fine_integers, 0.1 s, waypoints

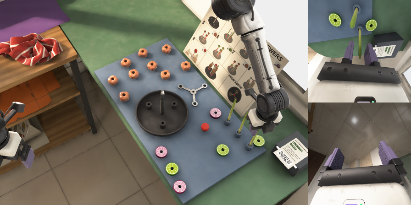R 598 19 396, 0 0 -100, 0 100 0, 94. L 292 720 167, 0 0 -100, -34 94 0, 30. Base. Camera 917 436 1219, -54 -7 -84, -13 99 0
59791,1931,39611,-1,-31414,3,9400,29239,72015,16661,5344,-30955,51,3021,0,0,0

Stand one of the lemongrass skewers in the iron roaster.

59789,1950,39617,1,-31414,-6,9400,29239,72015,15061,5341,-30967,-15,3021,-34,26,-9
